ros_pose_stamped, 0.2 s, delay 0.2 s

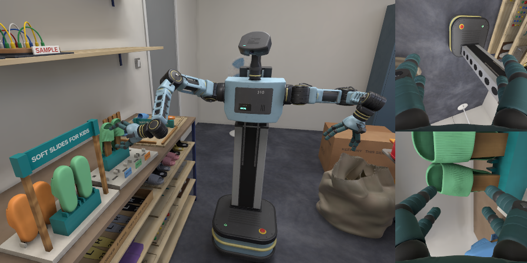R 515 -590 188, -7 -96 -26, 6 25 -97, 68, tips 19 -42 131, 19 42 131, -19 41 131, -19 -41 131. L 242 413 138, -13 -37 -92, 6 -93 36, 112, tips 19 66 131, 19 -66 131, -19 -66 131, -19 66 131. Base. Camera 1381 16 594, -90 -23 -37, -24 97 -2
right_pose: {position: {x: 0.5145, y: -0.5904, z: 0.1883}, orientation: {x: -0.046, y: -0.791, z: 0.610, w: 0.010}}
right_gripper: {position: 0.0675}
right_thumb: {thumb_x: 0.0186, thumb_y: -0.0417, thumb_z: 0.1310}
right_index: {index_x: 0.0186, index_y: 0.0420, index_z: 0.1307}
right_middle: {middle_x: -0.0186, middle_y: 0.0414, middle_z: 0.1309}
right_ring: {ring_x: -0.0186, ring_y: -0.0414, ring_z: 0.1309}
left_pose: {position: {x: 0.2424, y: 0.4132, z: 0.1376}, orientation: {x: 0.980, y: 0.019, z: -0.072, w: 0.186}}
left_gripper: {position: 0.1117}
left_thumb: {thumb_x: 0.0186, thumb_y: 0.0661, thumb_z: 0.1310}
left_index: {index_x: 0.0186, index_y: -0.0661, index_z: 0.1310}
left_middle: {middle_x: -0.0186, middle_y: -0.0661, middle_z: 0.1310}
left_ring: {ring_x: -0.0186, ring_y: 0.0661, ring_z: 0.1310}
base: {forward: 0.0000, left: 0.0000, turn_left: 0.000}

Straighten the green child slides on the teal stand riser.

right_pose: {position: {x: 0.4704, y: -0.5564, z: 0.1933}, orientation: {x: -0.054, y: -0.772, z: 0.634, w: -0.003}}
right_gripper: {position: 0.0677}
right_index: {index_x: 0.0186, index_y: 0.0424, index_z: 0.1307}
right_middle: {middle_x: -0.0186, middle_y: 0.0418, middle_z: 0.1309}
right_ring: {ring_x: -0.0186, ring_y: -0.0418, ring_z: 0.1309}
left_pose: {position: {x: 0.2424, y: 0.4131, z: 0.1376}, orientation: {x: 0.980, y: 0.019, z: -0.072, w: 0.186}}
base: {forward: 0.0000, left: -0.0001, turn_left: 0.000}
